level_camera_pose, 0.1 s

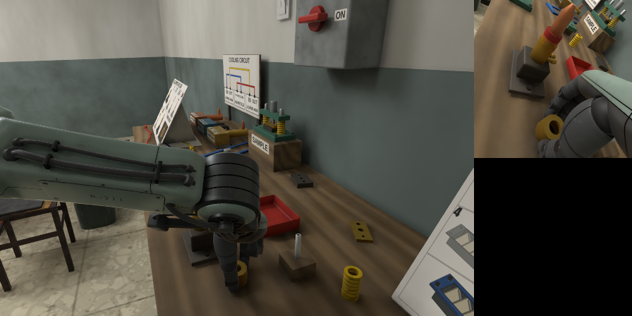R -13 377 412, 1 100 0, 16 0 99, 32, tips 20 29 149, 30 81 150, 8 80 149, -13 51 67. Camera 396, -1 35 94, 100 3 0
R497594353501600500516500599032t500500500i500500500m500500500r500500500

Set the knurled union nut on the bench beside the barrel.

R497595353501600500515499599019t500499500i500501500m500501500
